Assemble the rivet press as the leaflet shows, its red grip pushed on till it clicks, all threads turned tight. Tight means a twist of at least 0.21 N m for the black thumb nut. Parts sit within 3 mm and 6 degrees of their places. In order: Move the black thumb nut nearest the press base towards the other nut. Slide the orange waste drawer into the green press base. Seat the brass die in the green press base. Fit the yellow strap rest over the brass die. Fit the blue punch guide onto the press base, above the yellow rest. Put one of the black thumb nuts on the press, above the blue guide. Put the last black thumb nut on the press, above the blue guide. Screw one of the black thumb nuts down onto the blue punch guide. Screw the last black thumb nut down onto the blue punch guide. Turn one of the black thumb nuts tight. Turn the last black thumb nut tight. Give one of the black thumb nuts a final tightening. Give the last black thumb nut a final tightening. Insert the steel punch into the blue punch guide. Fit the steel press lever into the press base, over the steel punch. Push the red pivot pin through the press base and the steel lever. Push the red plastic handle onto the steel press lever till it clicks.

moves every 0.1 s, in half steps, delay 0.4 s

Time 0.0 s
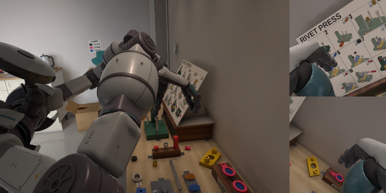C518 R522571424500600499598500518119t521486652i530630654m506630655e471563317 L511568563500600501402500482119t522514652i530370654m506370654e405579607

hold
R500496500 L500496500
R500486500e509512511 L500486500e510504495
R497474500e515512516 L498472499e519502490
R500464500e514502517 L500462500e518492489
R498454499e511490518 L500454500500500500500e515480489
R497442500e512480520 L497444500e517472486
R499444502498500499500e510476519 L497444500e516470487
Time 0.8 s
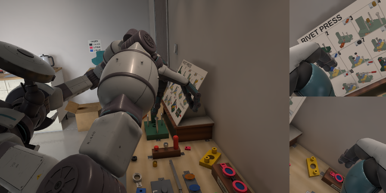C518 R522568424500600500598500518119t521486652i530630654m506630655e472564319 L511564563500600500402500482119t522514652i530370654m506370654e407579606

R500448500e507474516 L500448500e515466489
R502458501e505476512 L502456501e511470491
R500464500500500500500e501476508 L500462500e506472492
R500456500e501472508 L500456497501500498500e506466492
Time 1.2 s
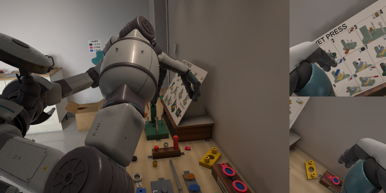C518 R522556424501600500598500518119t521486652i530630654m506630655e475561323 L511553563501600500402501482119t522514652i530370654m506370654e411574603

R500456500e502472510 L498456499e506466492
R500460500e502474510 L500460500e506470492
R500464500e501474508 L500466500e504470493
R500458500e501470508 L500458500e505464491
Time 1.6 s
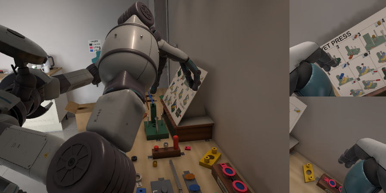C518 R522547424501600500598499518119t521486652i530630654m506630655e475555325 L511544563501600500402501482119t522514652i530370654m506370654e412567601

R500458500e498468509 L500456500e504462493
R500458500e498468509 L500456500e504462493
R500458500e499470510 L500460500e502466491
R499460502e498472512 L500460500e503466490
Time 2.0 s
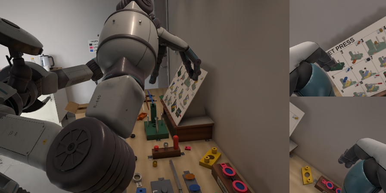C518 R522538424501600500598499518119t521486652i530630654m506630655e475549327 L511535563501600501402501482119t522514652i530370654m506370654e413560600

R502462501e497472510 L502462501e502466488
R503470500e494476508 L503470500e498468490
R503484500e497492510 L503486500500500503500e501484490
R502500501499500502500e502508513 L503498500e506500490
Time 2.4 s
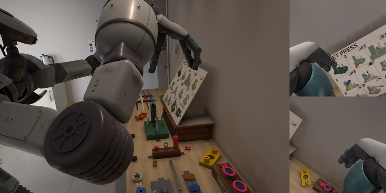C518 R522528424501600500598499518119t521486652i530630654m506630655e475543329 L511525563501600501402501482119t522514652i530370654m506370654e414553598

Re505512510 L503506500e508510494
hold
hold
L497494500
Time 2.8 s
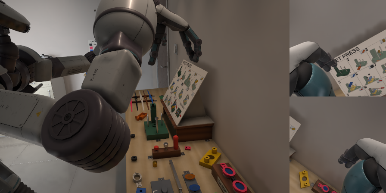C518 R522525424500600500598500518119t521486652i530630654m506630655e475541331 L511522563500600501402500482119t522514652i530370654m506370654e414549596

hold
B499502500
B499505499
B498510498
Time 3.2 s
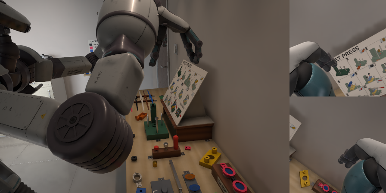C518 R523526424500600499598500518119t521486652i530630654m506630655e475541332 L511523563500600501402500482119t522514652i530370654m506370654e415550595

B497514497
B495519497
R497498503 B494523497
B493526496
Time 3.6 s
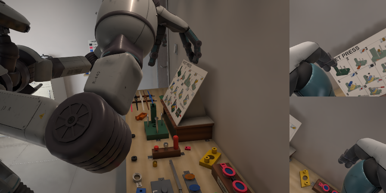C518 R522526425500600499598500518119t521486652i530630654m506630655e474541333 L511523564500600501402500483119t522514652i530370654m506370654e415550597

B493529495
B492532494
B491535494
B491536494
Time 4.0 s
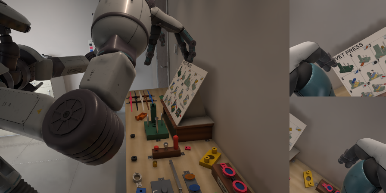C518 R518526432500600499599500517119t521486652i530630654m506630655e469541341 L508523572500600501401500483119t522514652i530370654m506370654e412550605

B491538494
B491539493
B490539493
B490538494
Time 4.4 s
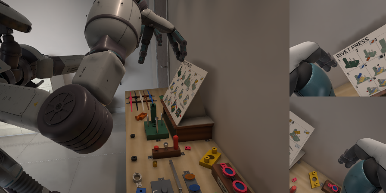C518 R512526443500600499599500515119t521486652i530630654m506630655e461541352 L504523582500600501401500485119t522514652i530370654m506370654e409550617

B491538494
B491537494
B491535494
B492533494
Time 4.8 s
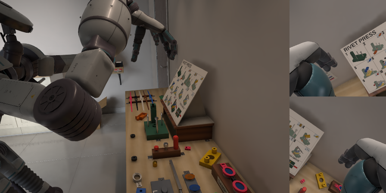C518 R505526455500600499599500513119t521486652i530630654m506630655e453541365 L500523595500600501401500487119t522514652i530370654m506370654e406550631

B493530495
B493527495
B494523496
B495519497
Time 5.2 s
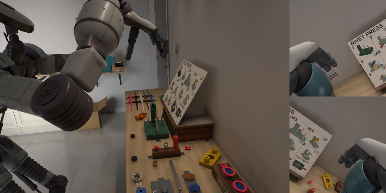C518 R499526467500600499599500511119t521486652i530630654m506630655e445541377 L497523607500600501401500489119t522514652i530370654m506370654e403550644

B496515498
B497511498
B499507499
hold
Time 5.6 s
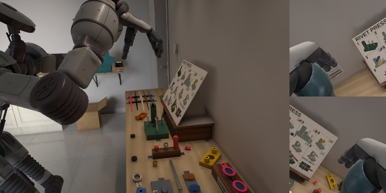C518 R495526475500600499600500510119t521486652i530630654m506630655e440541386 L494523614500600501400500490119t522514652i530370654m506370654e401550653

hold
hold
hold
hold
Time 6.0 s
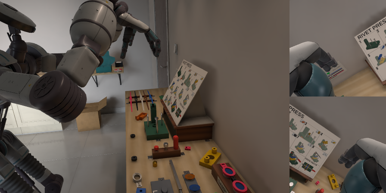C518 R494526477500600499600500510119t521486652i530630654m506630655e439541389 L494523617500600501400500490119t522514652i530370654m506370654e400550656

hold
hold
hold
hold
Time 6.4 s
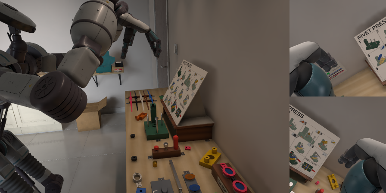C518 R494526477500600499600500510119t521486652i530630654m506630655e439541388 L494523616500600501400500490119t522514652i530370654m506370654e400550656

hold
Li501500500
Li502500500m501500500
Li503500500m502500500
Lm503500500
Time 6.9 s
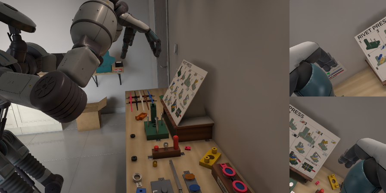C518 R494526477500600499600500510119t521486652i530630654m506630655e439541389 L494523617500600501400500490119t522514652i530371654m506370654e400550656

hold
Li501500500
hold
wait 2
Ri501500500
